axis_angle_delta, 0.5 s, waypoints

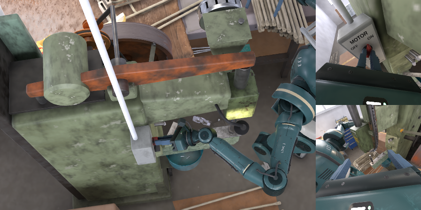R 373 -52 1284, -21 91 -34, 98 21 -5, 110. L 401 619 1137, 76 53 -38, 24 -77 -59, 12. Camera -95 1024 2882, 31 -27 -91, -78 -61 -8

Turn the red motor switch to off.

right position: 0.0 0.0 0.0
left position: 0.0 -0.1 0.0; rotation: -0.77 -0.52 0.37 28.3; gripper: 0.0
